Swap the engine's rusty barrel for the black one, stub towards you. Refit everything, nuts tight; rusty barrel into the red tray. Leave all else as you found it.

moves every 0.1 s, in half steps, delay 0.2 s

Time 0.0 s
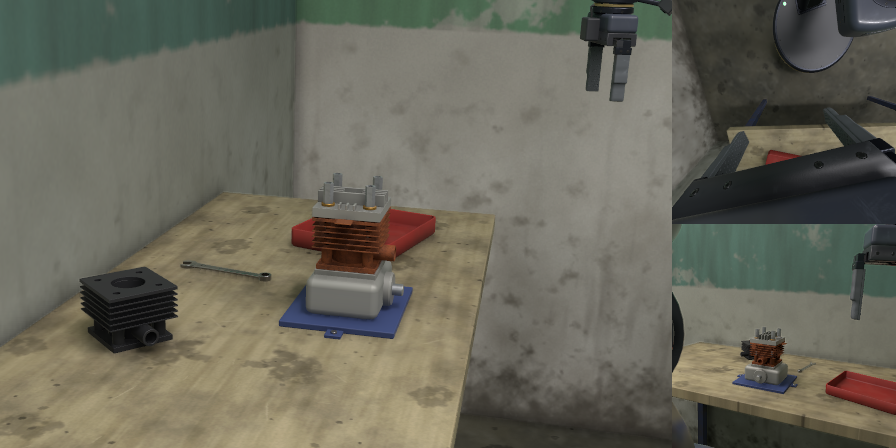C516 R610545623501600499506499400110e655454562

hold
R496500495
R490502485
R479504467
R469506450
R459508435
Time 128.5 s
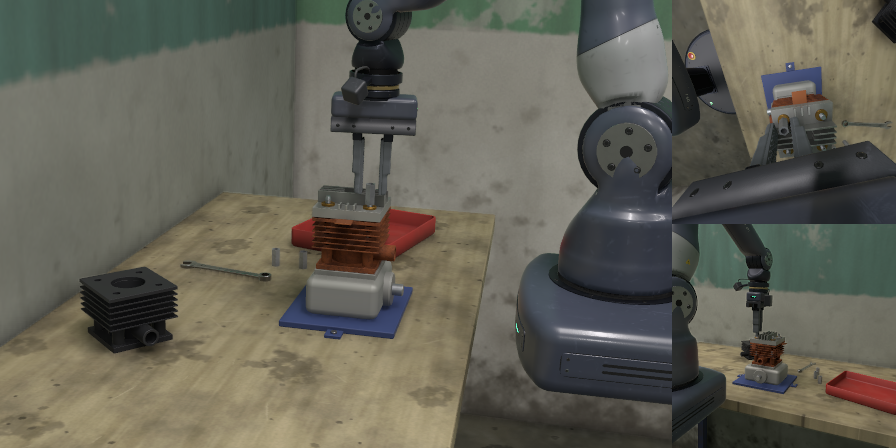C516 R513571548500600500400500507021e570455522

hold
hold
R500500500
R500500500500492500500
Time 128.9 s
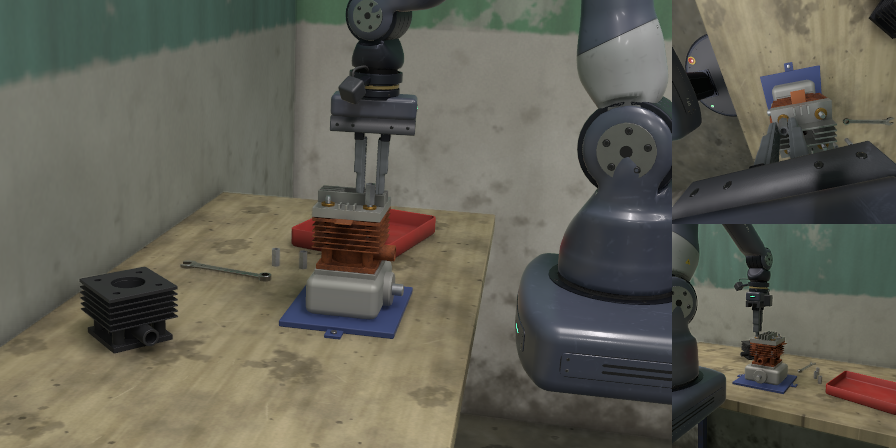C516 R513570548500600500400500509012e570455522

R500500500500460500500
R500500500501424498500
R500500500501408498500
R500500500500406500500
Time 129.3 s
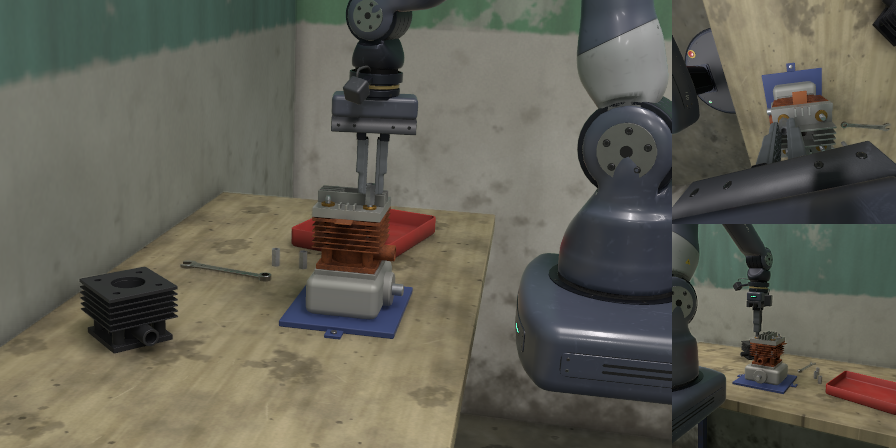C516 R513570548500600500400500496011e570455522

R500498500500406500500
R500498500503404499500
R500498500503404499500
R500500500500404500500
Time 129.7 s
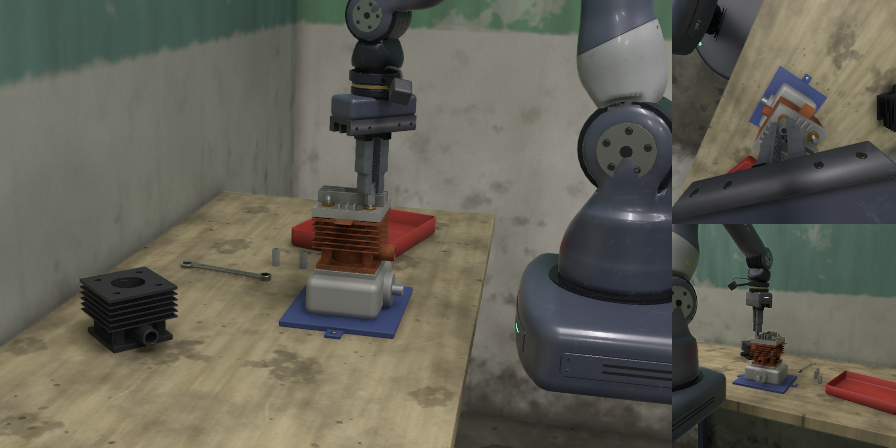C516 R513570548500600500426500433011e570455522

R500500500500406500500
R500498500500406500500
R500498500500406500500
R500498500500406500500
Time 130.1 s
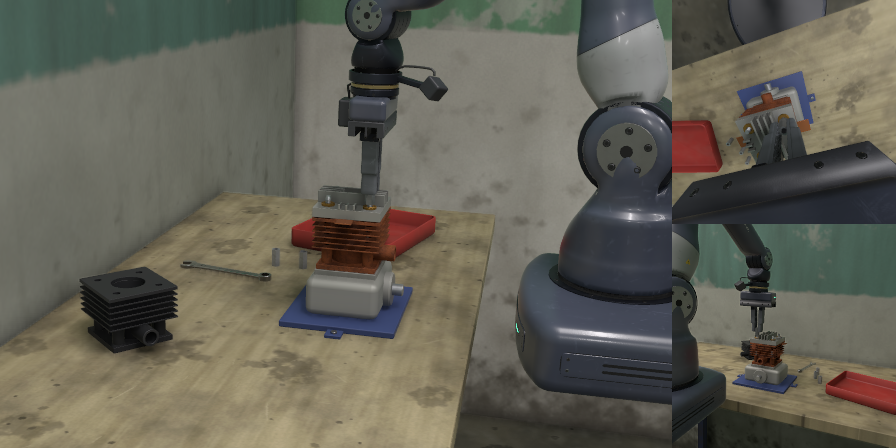C516 R513570548500600500498500400011e570455522

R500500500500406500500
R500498500500406500500
R500498500502414501500
R500496500502424501500
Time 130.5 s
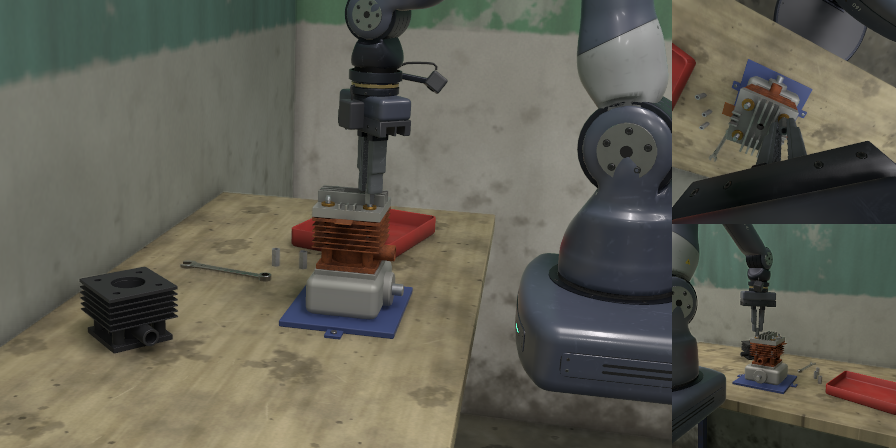C516 R513570548500600500557500418011e570455522

R500496500500428500500
R502496501500428500500
R502498501500428500500
R500498500500432500500
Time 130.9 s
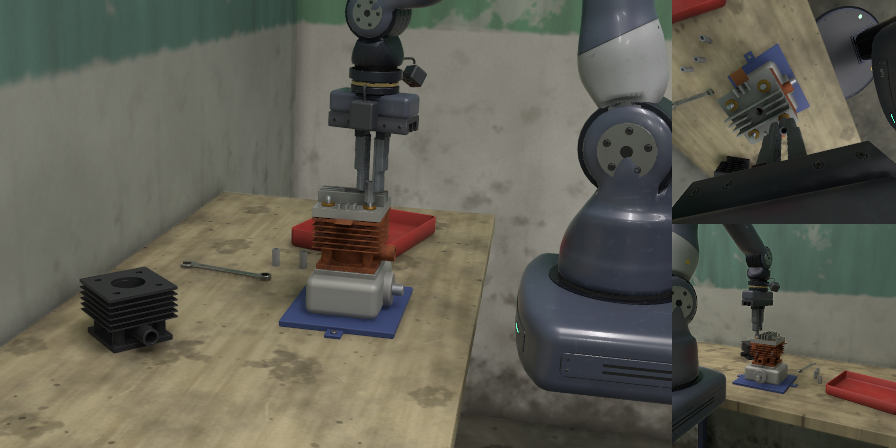C516 R513569548500600500594500465011e570455522

R500498500500458500500
hold
hold
R500486500500500500500
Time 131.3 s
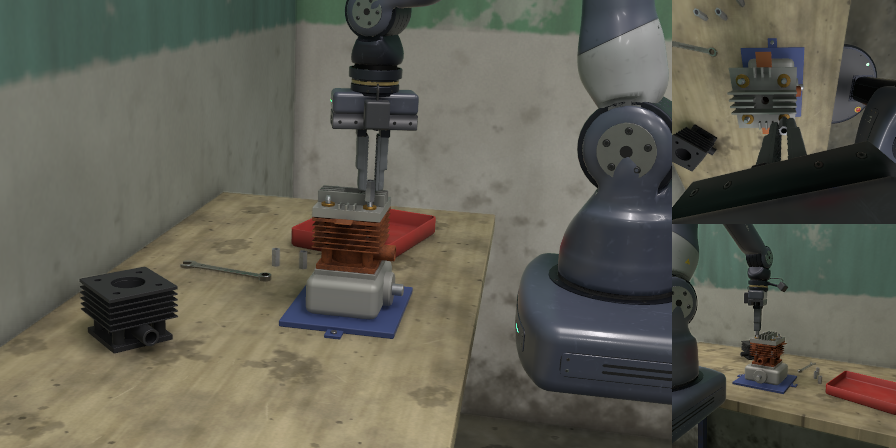C516 R513569548500600500600500510011e570455522

R502470504500502500500
R509460516500512500500
R518462534500524500500
R529472564500530500500
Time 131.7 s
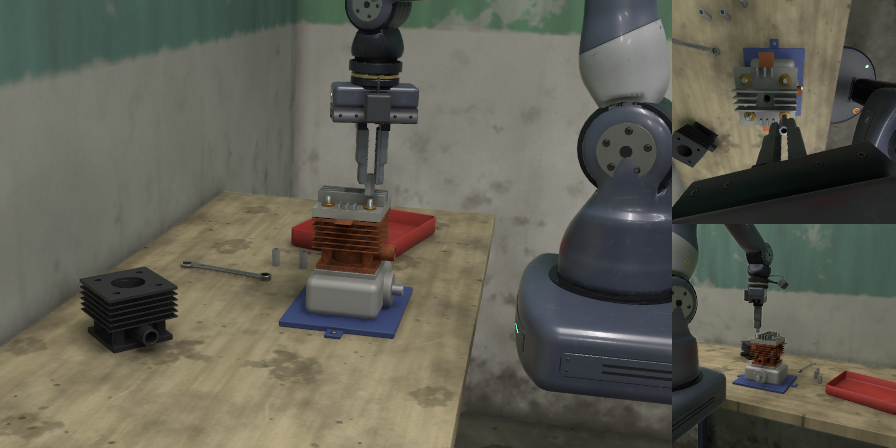C516 R513565548500600500600500509011e574454520

R540488586501530498500
R543498593501532498500
R542502587501532498500
R539512581500534500500
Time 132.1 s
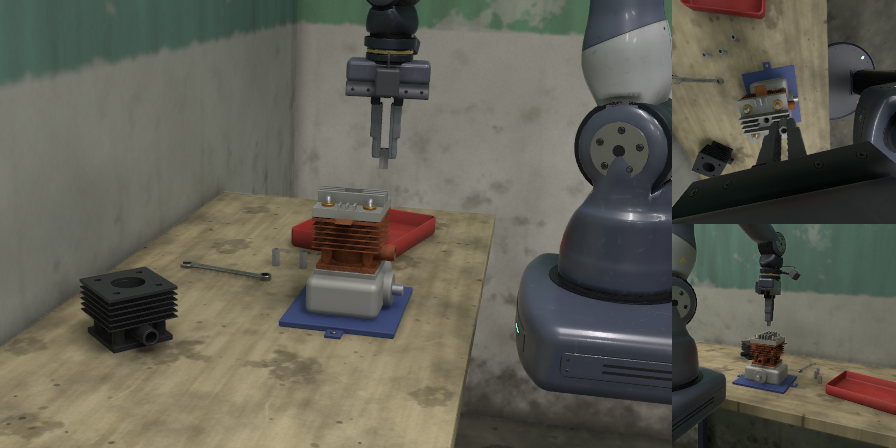C516 R519560561500600500599500489011e576454522

R535520573502536501500
R530532565501536498500
R526544557501536498500
R522558552500536500500
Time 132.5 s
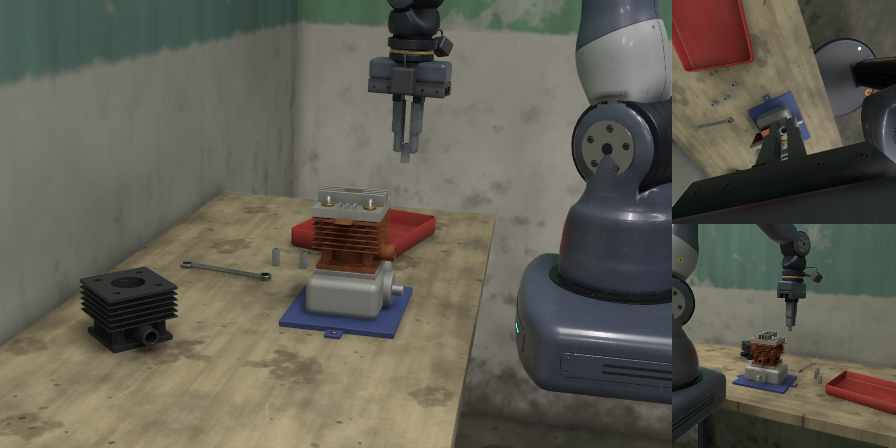C516 R527562578500600499593500464011e574455528

R520568545502536501500
R517580536503536499500
R514590529501536498500
R511596522500534500500
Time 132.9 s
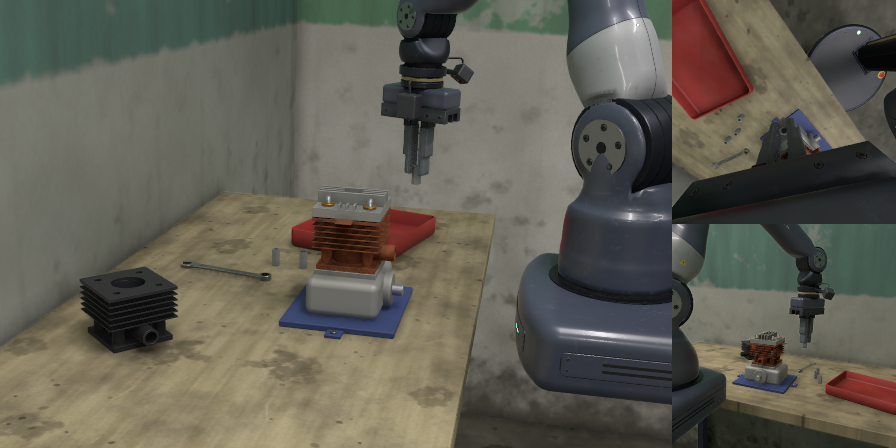C516 R532575590500600499580500440011e569459540

R507598517502532501500
R506592509502528501500
R504578505500522500500
R502558501500516500500
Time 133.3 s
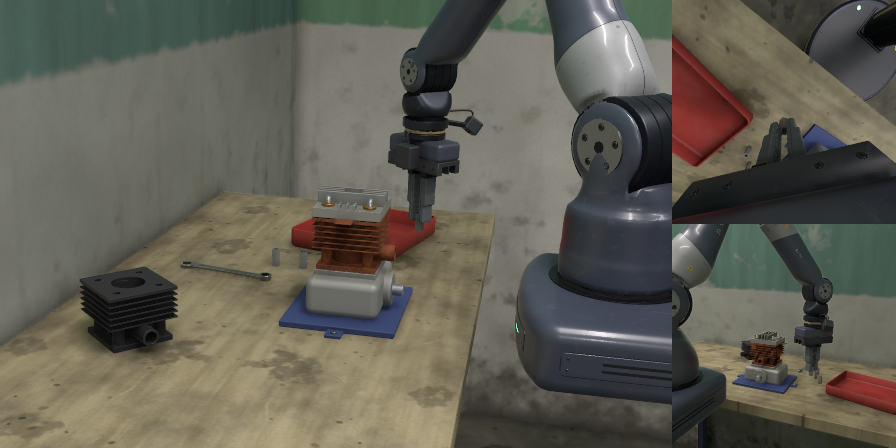C516 R535595595500600500562500421011e560467555

R500542500502510501500
R501530498
R501522498500502500500
R501512498
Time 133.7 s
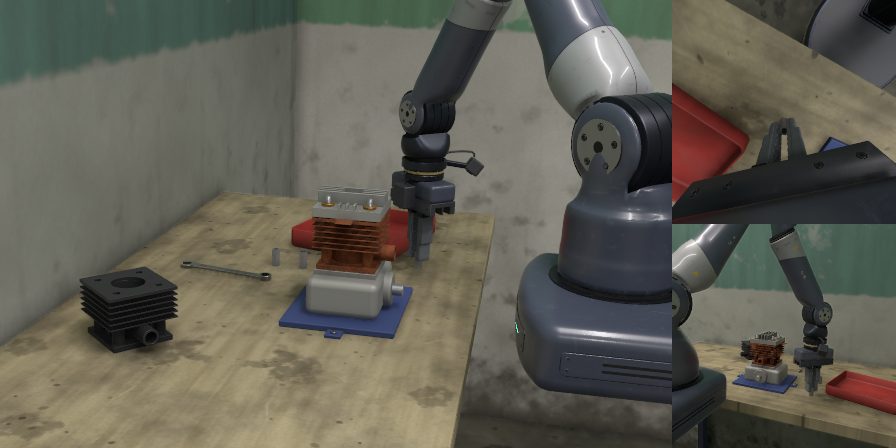C516 R535609596500600500551500414011e555475564

hold
hold
R500506500500500500515
hold
hold
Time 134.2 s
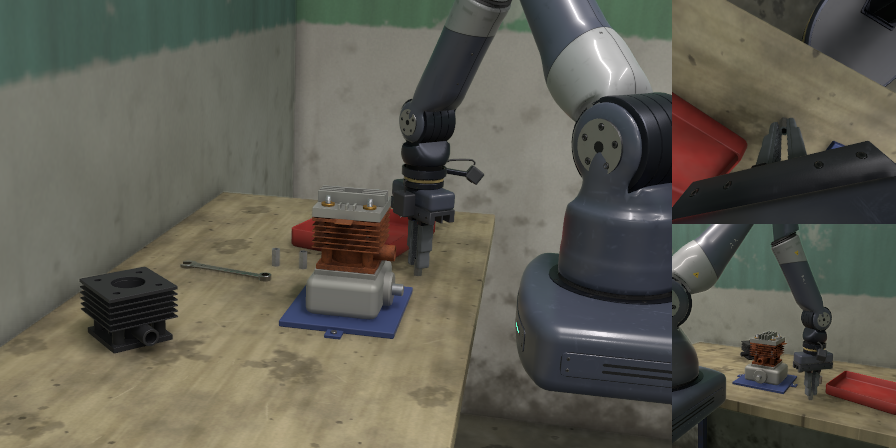C516 R535612596500600500550500413011e554477566

hold
hold
hold
R501480498
R501458498500500500515
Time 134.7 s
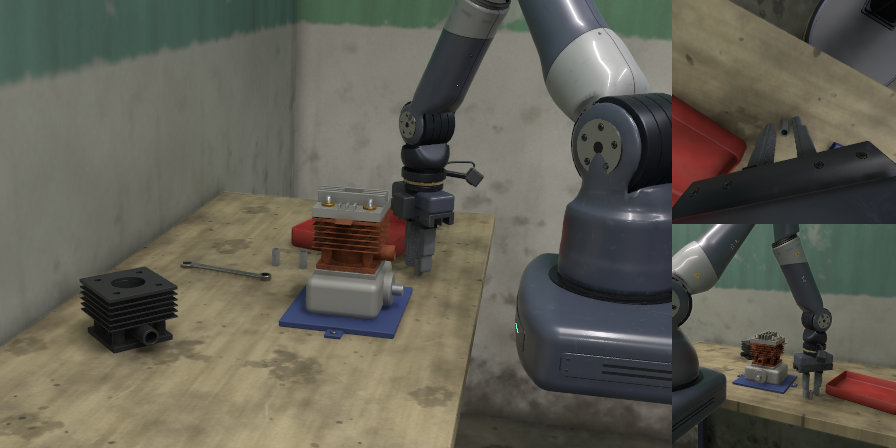C516 R535612596500600500550500413026e554477566

R501434498500508500500
R498418496500516500500
R494410491500520500500
R492406487500522500500
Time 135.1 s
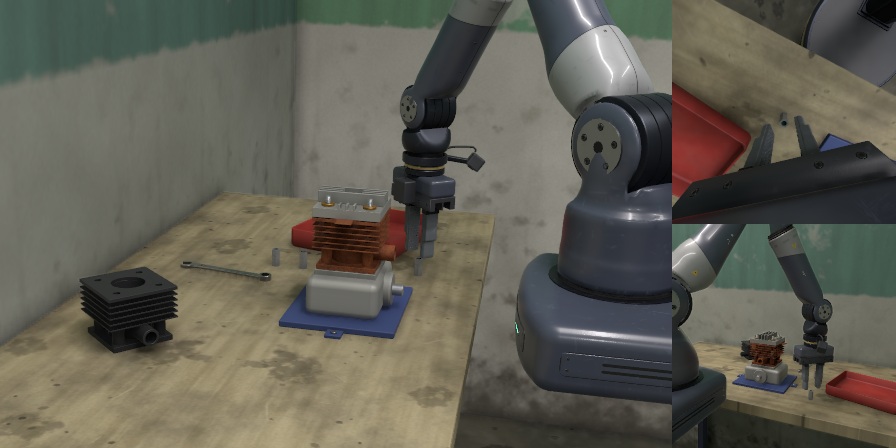C516 R535604596500600500548500412037e557472561

R486406478500524500500
R480410469499528502500
R472420456497530501500
R463430445498532499500
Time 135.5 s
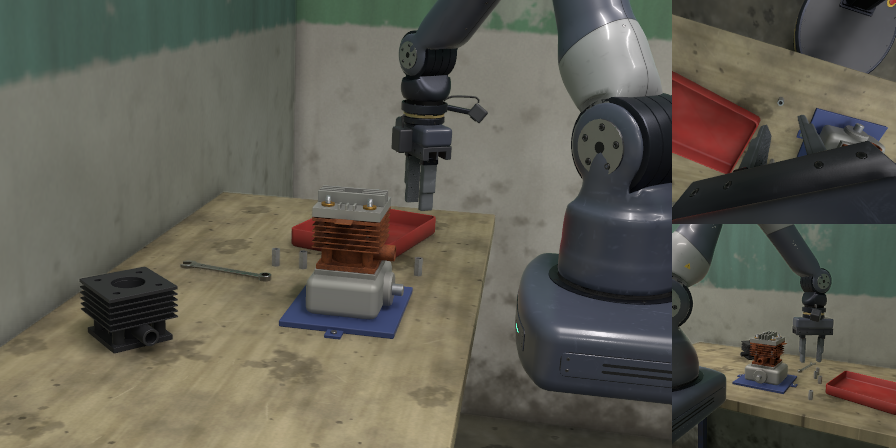C516 R532581592500600501530501405041e566460543

R454450434500532500500
R449468426499532502500
R445484421499528502500
R444496420499526502500
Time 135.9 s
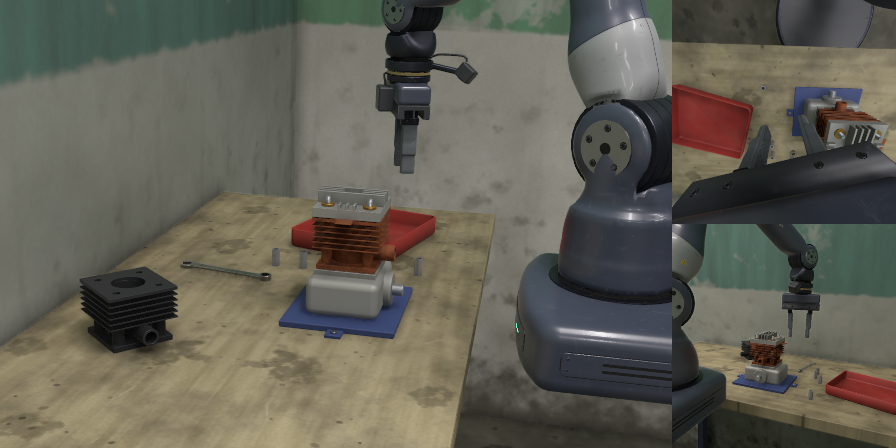C516 R525569581500600501509501400041e569457533

R448502425497522501500
R454506434497518501500
R465516449499516502500
R477524467499516502500
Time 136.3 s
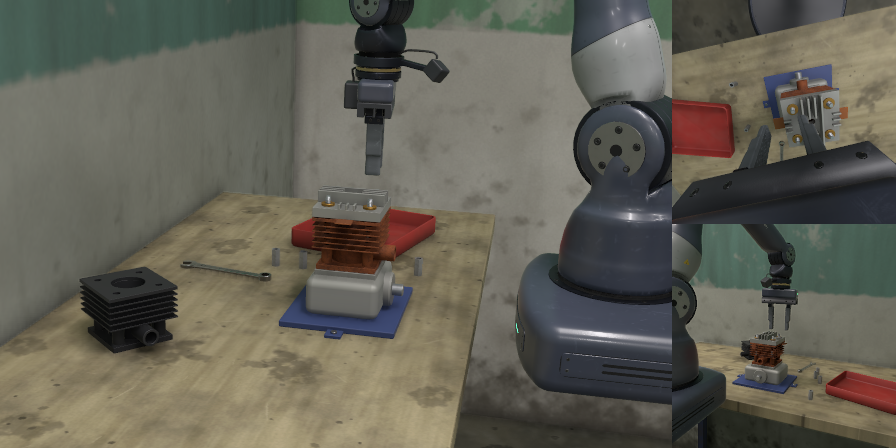C516 R512567563500600500488500401041e567456526

R489528485
R498528496
R502524501500500500500
R502516501
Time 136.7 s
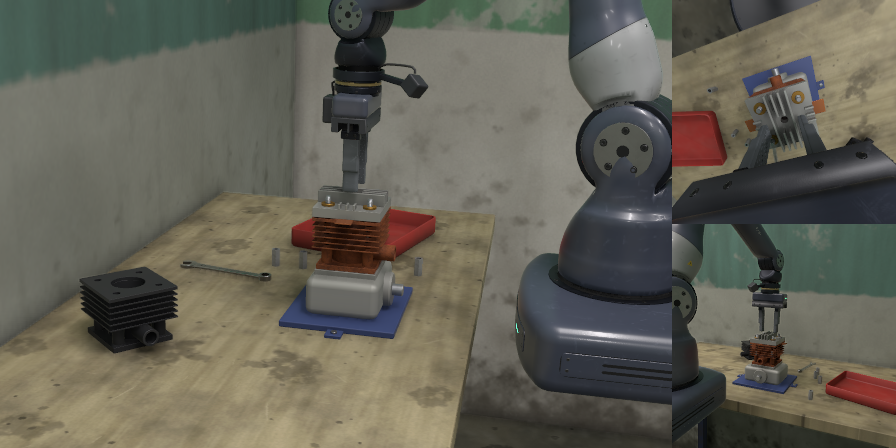C516 R508571556500600500479500402041e563457527

R500508500
hold
hold
R502500501500500500460
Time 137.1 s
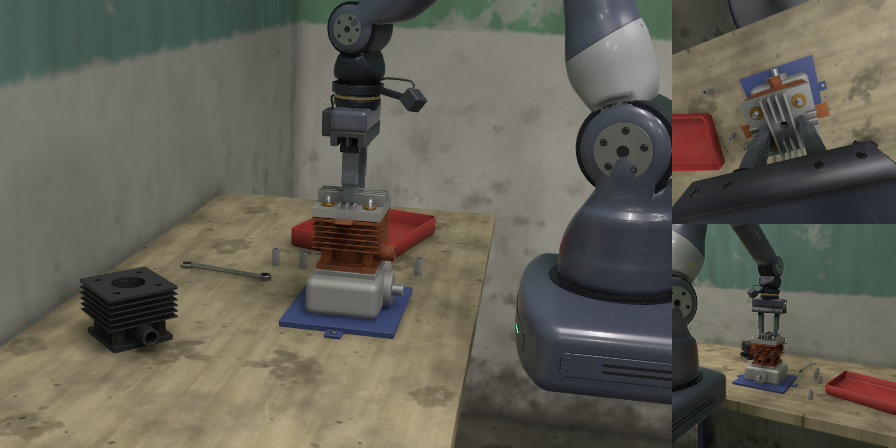C516 R508575556500600500479500402041e561458528

hold
hold
hold
hold
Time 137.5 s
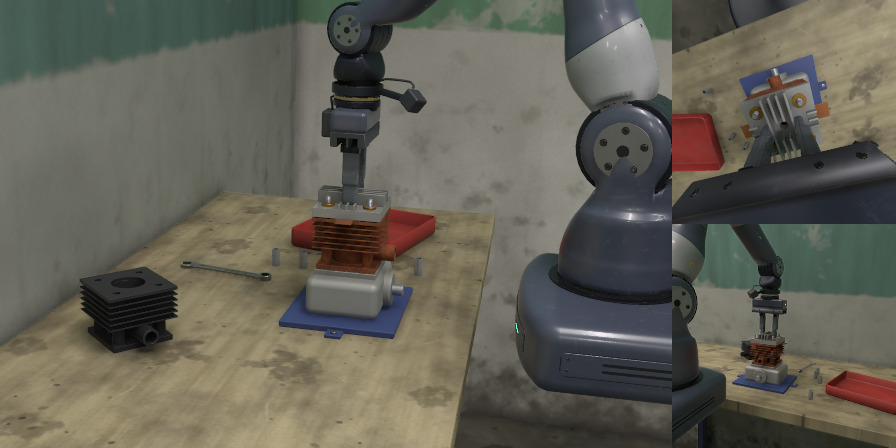C516 R508575556500600500479500402032e561458528

hold
R501492498
R501482498
R500470500
R502462501
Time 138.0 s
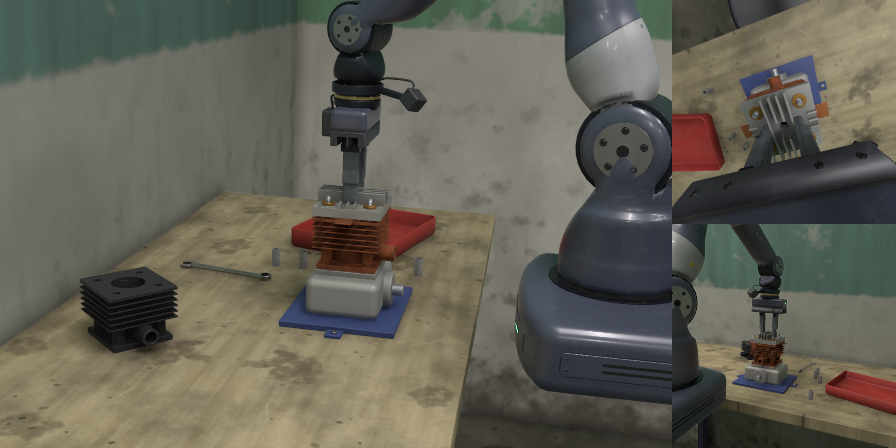C516 R508575556500600500479500402032e561458528

R502458501
R500460500
R498462492
R496462481
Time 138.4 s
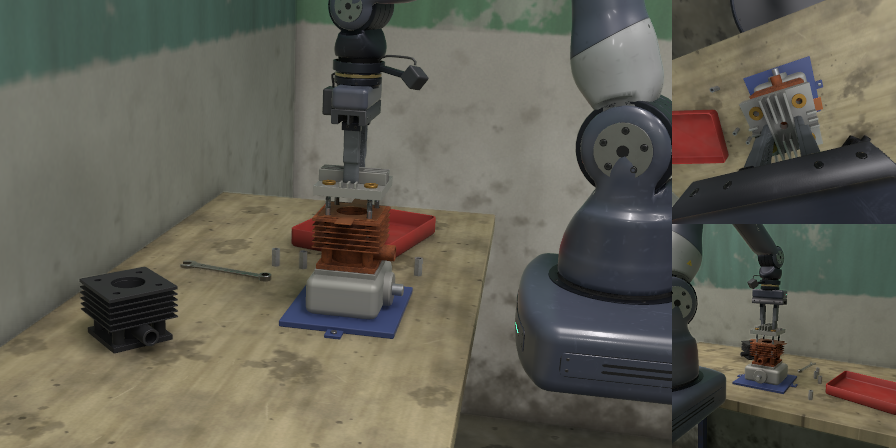C516 R508567556500600500479500402032e565456525

R493468461
R488480443
R488490433
R487496430
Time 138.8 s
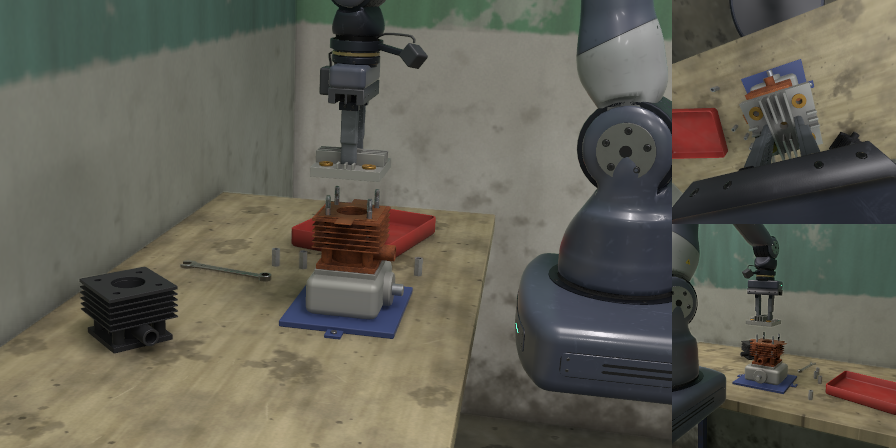C516 R506560550500600501479501402032e570455522

R486498429
R486500429
R486508432
R487518435
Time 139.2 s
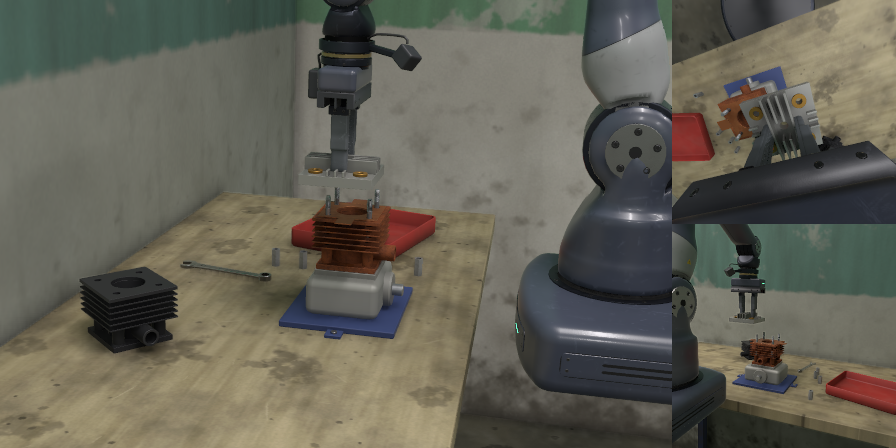C516 R503560535500600501479501402032e571454518

R489528439497500501500
R490536444
R490548452
R491554460
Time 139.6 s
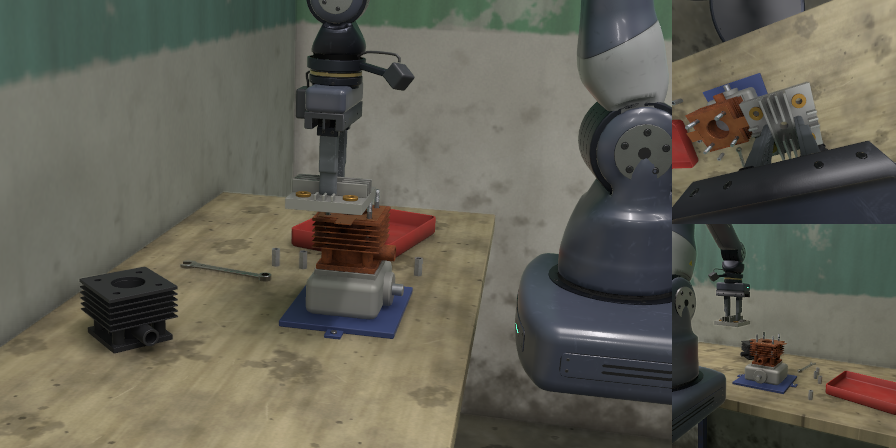C516 R500565521500600500479500402032e568455516

R494560467
R495562472
R496564478
R499564484
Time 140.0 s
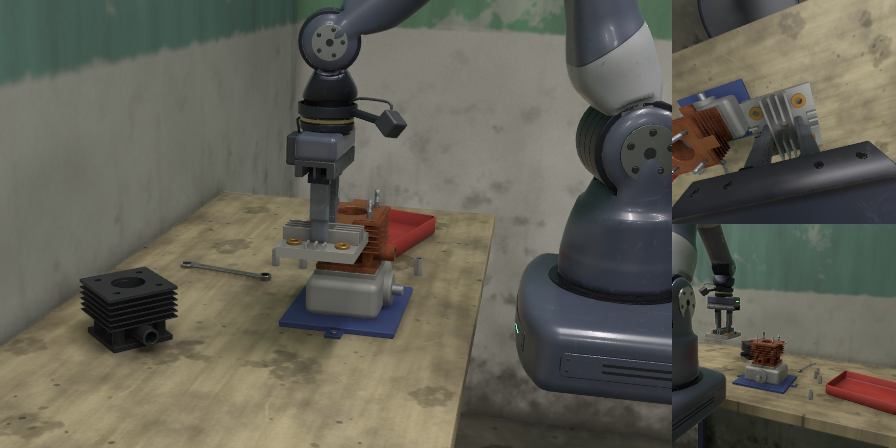C516 R498578512500600500479500402032e558458514

R499568487
R500568490
R499564494
R499556497
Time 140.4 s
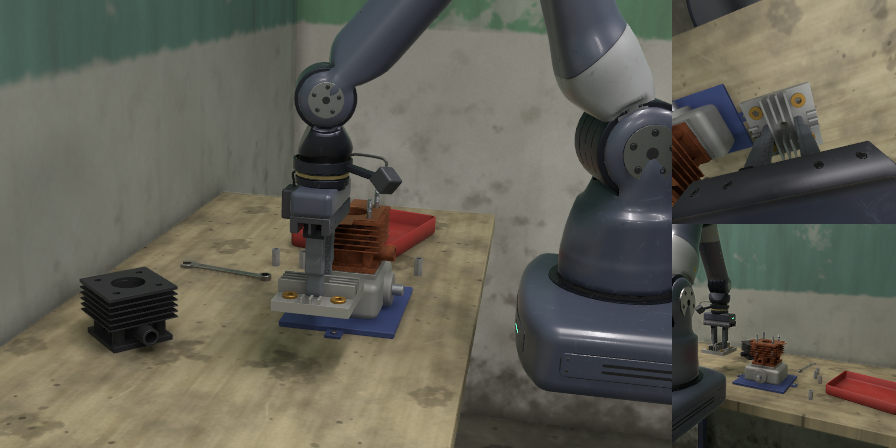C516 R497593509500600500479500402032e545463511

R501550498
R501542498
R503532499
R502522501
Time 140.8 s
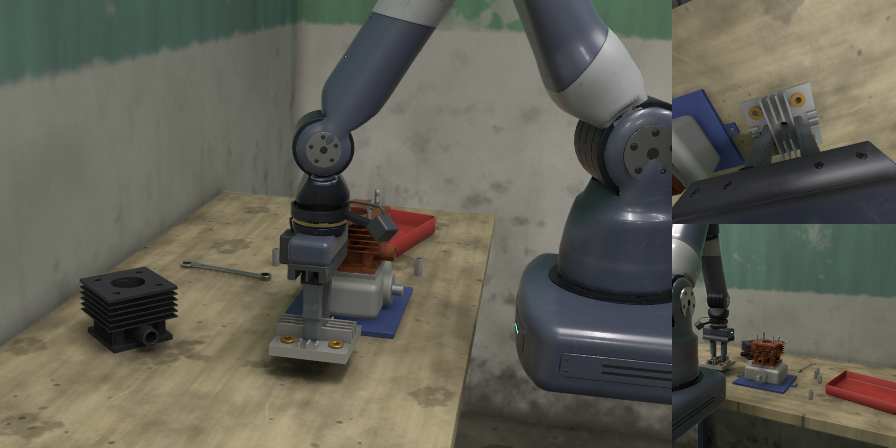C516 R497607508500600500479500402032e532472510

R502516501
R502512501
R502506501
R502504501500500500510
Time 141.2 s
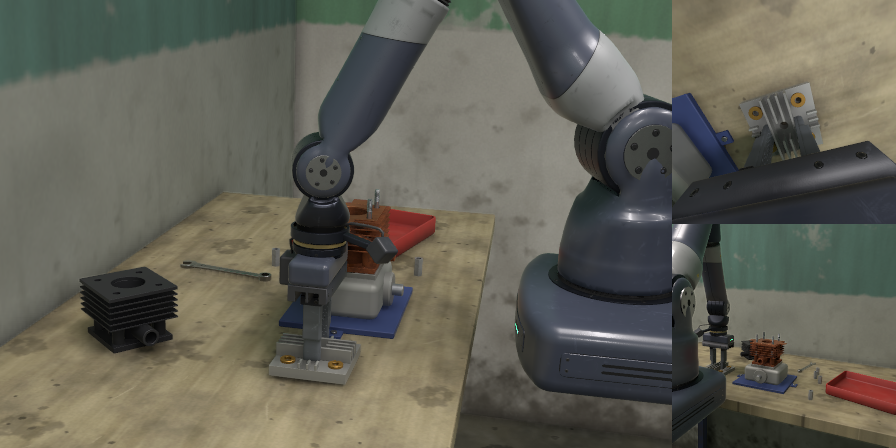C516 R497612508500600500479500402032e528475510

R502504501500500500509
hold
hold
hold
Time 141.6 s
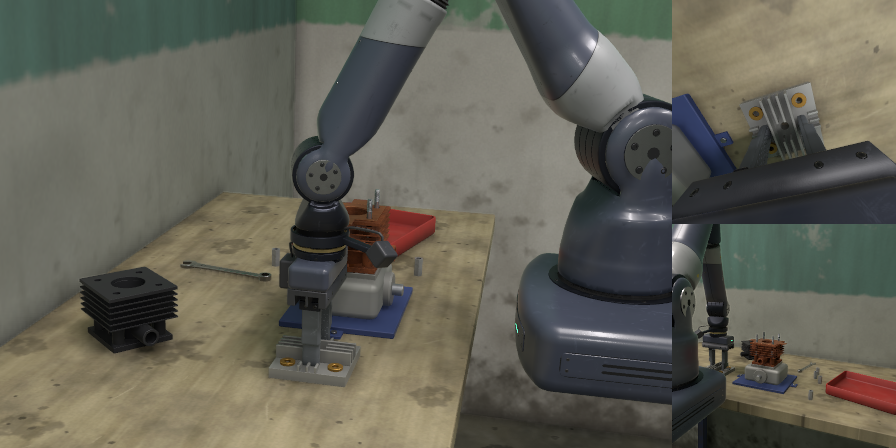C516 R497612508500600501479501402041e528475509

hold
R500482500
R500460500500498500495
R502440501499484502500
R504428505500470500500
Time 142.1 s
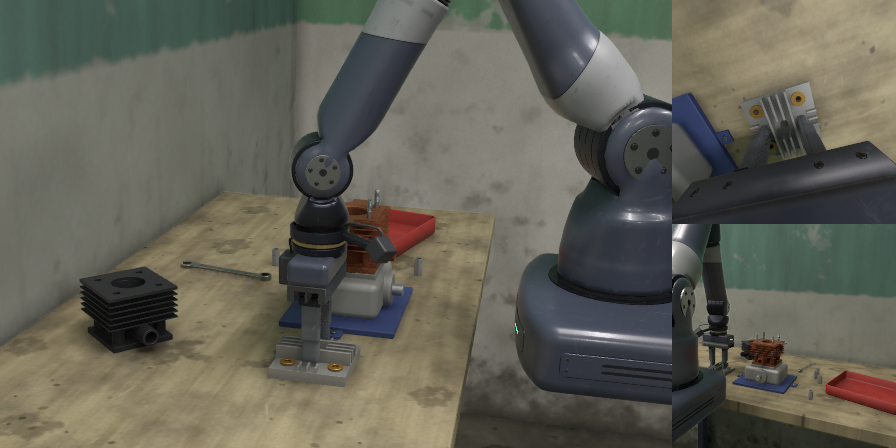C516 R497610508500600500479501402041e529474510

R503426507500464500500
R503432507500462500500
R505436511500462500500
R504440515500462500500
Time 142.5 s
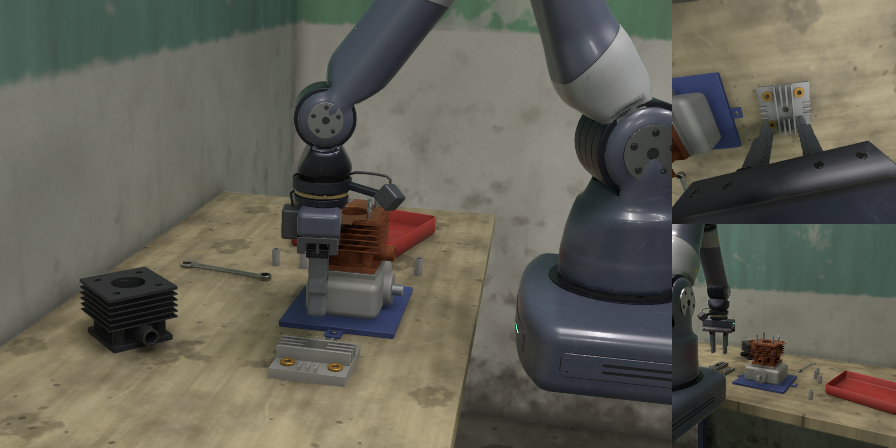C516 R497595508500600500501500400036e541466511

R505446518501462498500
R504452519501462498500
R504458522500462500500
R507464525500464500500
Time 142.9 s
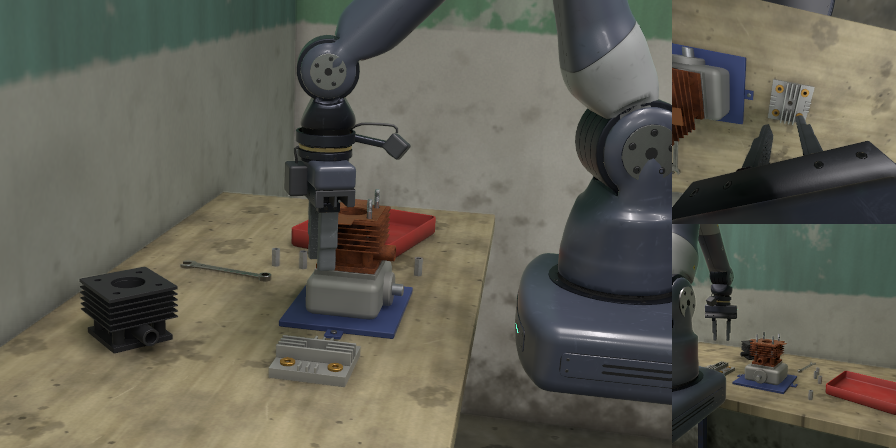C516 R498582511500600500530500405036e552460513

R507468529500462500500
R507472532500462500500
R508478535502462501500
R509484536502462501500
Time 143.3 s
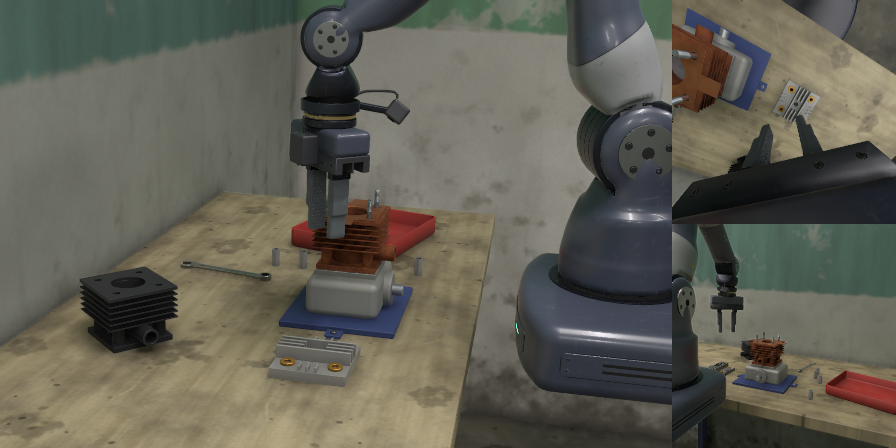C516 R499574518500600500559500419036e560457515

R510488538501462498500
R509494543501464498500
R510498553500462500500
R512500560500462500500
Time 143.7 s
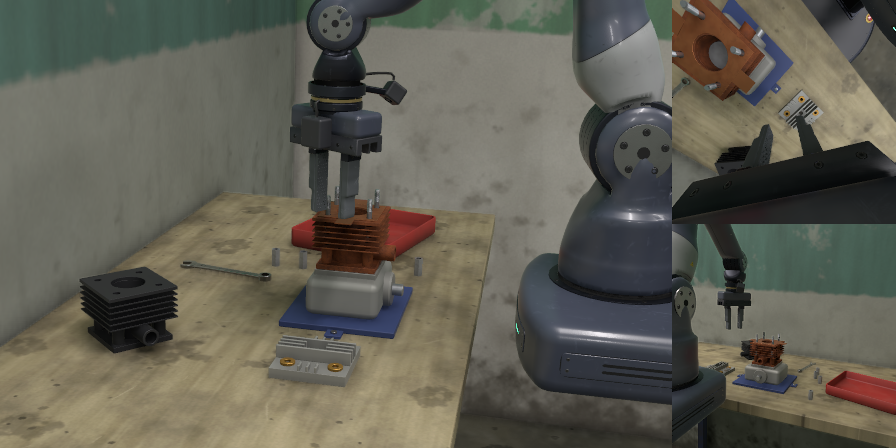C516 R501571525500600500577500437036e563456517

R514502561502464501500
R513508555502462501500
R510520538503464499500
R506532523501468498500
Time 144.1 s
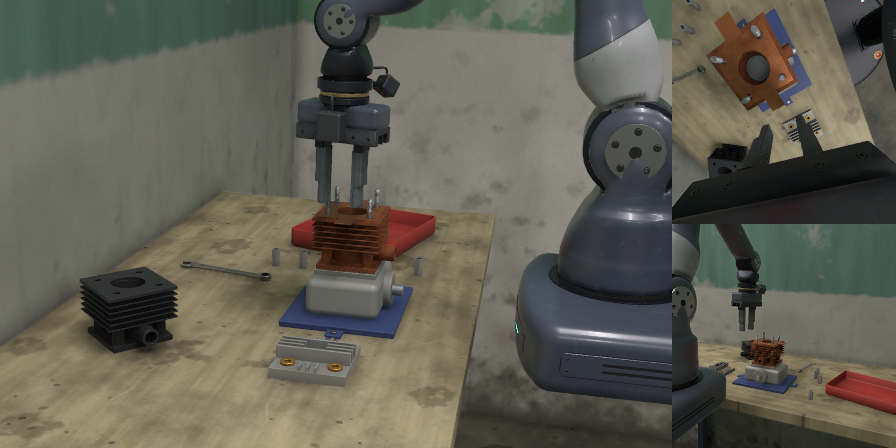C516 R504572537500600500592500461036e563456520

R503532509500482500500
R501530503
R500522500
R502516501
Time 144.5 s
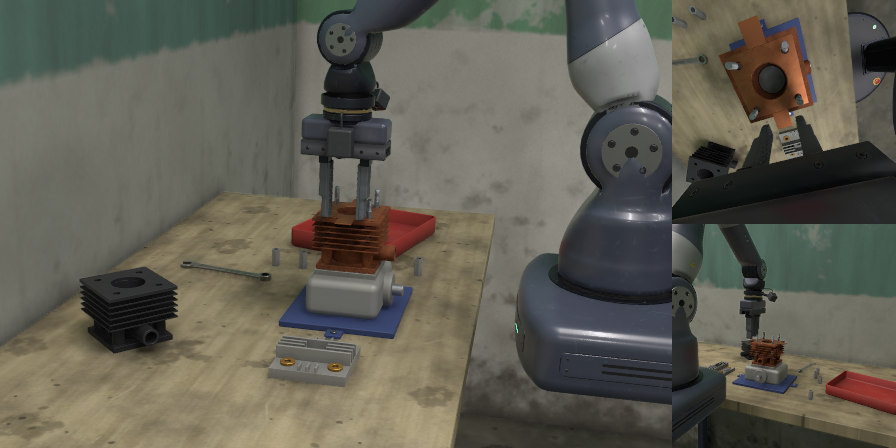C516 R505578542500600500598500479036e559458523

R502508501
hold
hold
R500500500500500500464
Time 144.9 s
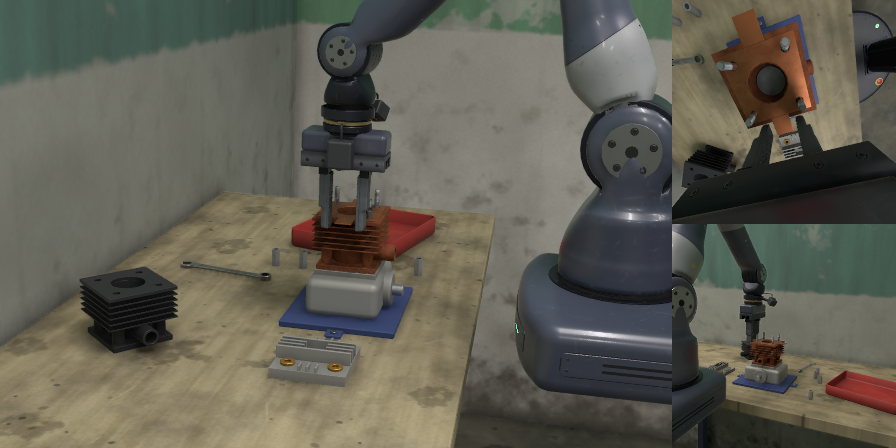C516 R505581542500600500598500478036e557459524

hold
hold
hold
hold
hold
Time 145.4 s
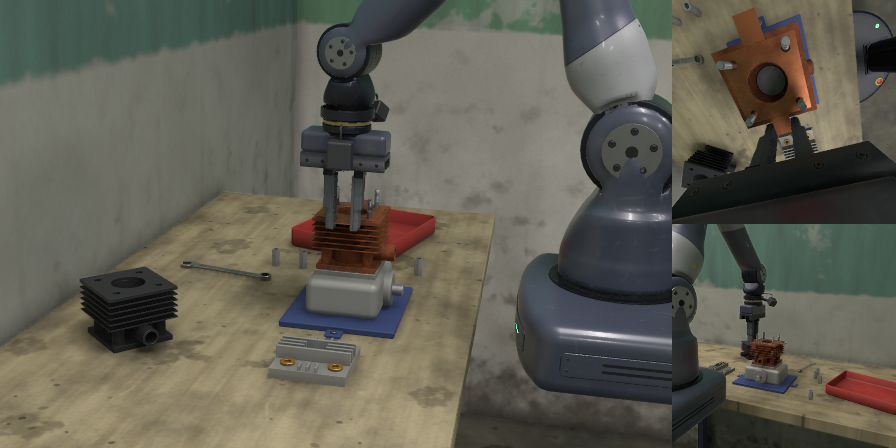C516 R504581542500600500598500478022e556459524

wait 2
R503488499
R503478499
R502470501
R500466500
R500462500
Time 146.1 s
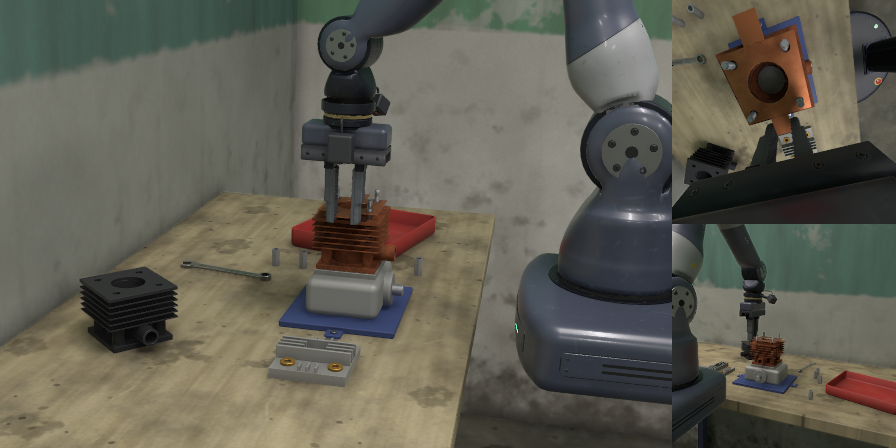C516 R505578542500600500598500479021e558458524

R501462498
R498458482
R493458461
R486470429
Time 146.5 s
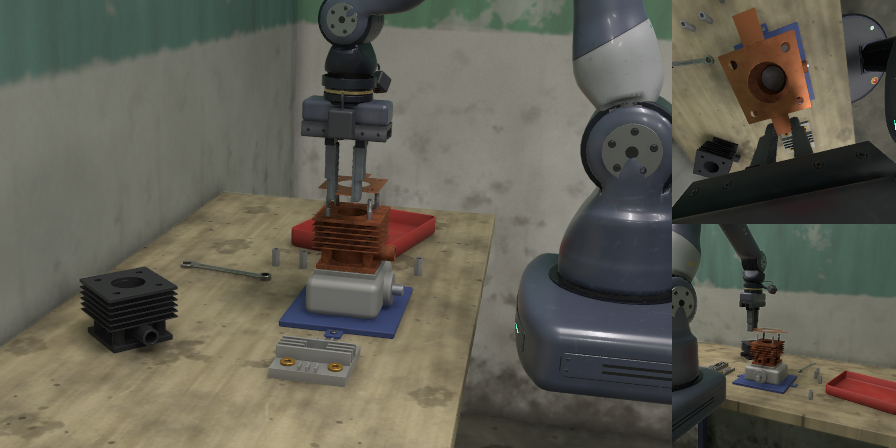C516 R504570541500600500598500478021e564456522

R480488403
R478500392
R479508390
R478526395
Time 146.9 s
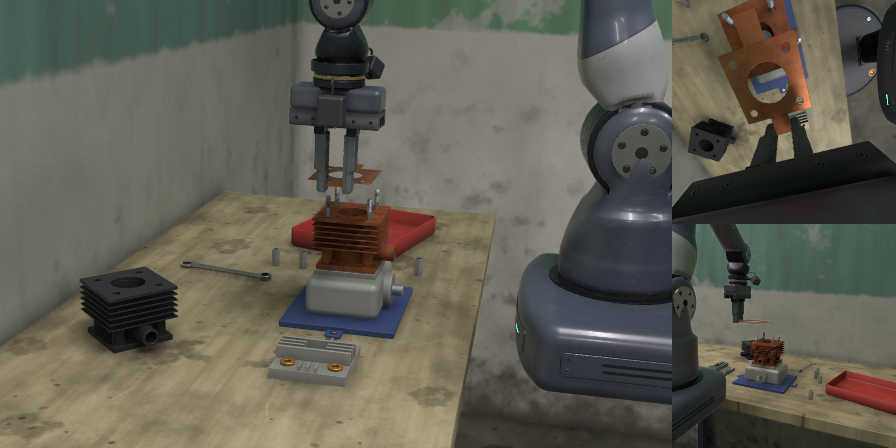C516 R501565524500600501598500478021e567455517

R480548403
R484572421
R487588438
R492600455
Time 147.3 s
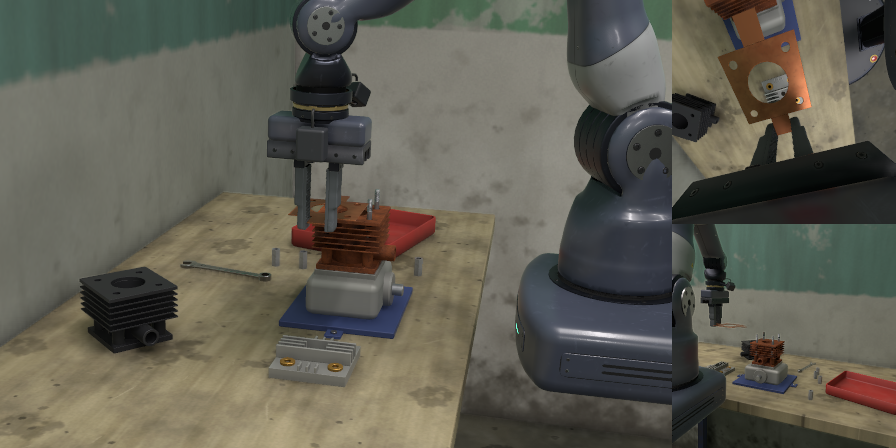C516 R496573503500600501598500478021e560457511

R496604471
R497600483
R498586492
R499568497
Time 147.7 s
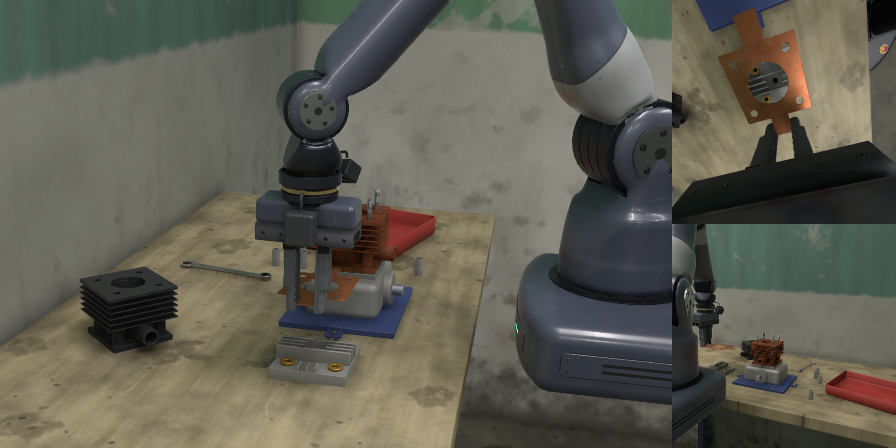C516 R494594494500600501598500479021e543465504

R502548501
R502528501
R502518501500500500515
R502508501
